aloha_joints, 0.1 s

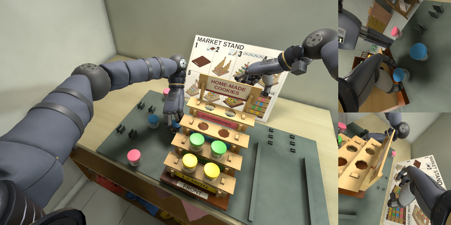R joints 90 21 -83 57 111 -68 -44, 661 -60 999, 0 0 -100, 26 97 0, 26, tips 16 19 107, 16 75 108, 6 43 74, -10 40 66, -21 39 60. L joints 83 25 -97 55 -59 105 23, 539 169 868, -2 -31 -95, 100 -5 0, 58, tips 15 -10 124, 23 -83 126, 6 -83 126, -10 -40 66, -22 -39 60. Torso joints 662. Base. Head 22 46. Camera 125 30 1375, 64 26 -72, 38 -93 0
[1.445, 0.437, -1.691, 0.963, -1.022, 1.827, 0.394, 0.60, 0.015, -0.010, 0.124, 0.023, -0.083, 0.126, 0.006, -0.083, 0.126, -0.010, -0.040, 0.066, -0.022, -0.039, 0.060, 1.567, 0.373, -1.443, 0.991, 1.930, -1.183, -0.760, 0.27, 0.016, 0.019, 0.107, 0.016, 0.075, 0.108, 0.006, 0.043, 0.074, -0.010, 0.040, 0.066, -0.021, 0.039, 0.060, 0.662, 0.000, 0.000, 0.000, 0.385, 0.803]

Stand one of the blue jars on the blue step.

[1.433, 0.431, -1.694, 0.951, -1.028, 1.819, 0.384, 0.60, 0.015, -0.010, 0.124, 0.023, -0.083, 0.126, 0.006, -0.083, 0.126, -0.010, -0.040, 0.066, -0.021, -0.039, 0.060, 1.567, 0.373, -1.443, 0.991, 1.930, -1.183, -0.760, 0.27, 0.016, 0.019, 0.107, 0.016, 0.075, 0.108, 0.006, 0.043, 0.074, -0.010, 0.040, 0.066, -0.021, 0.039, 0.060, 0.662, 0.000, 0.000, 0.000, 0.384, 0.803]
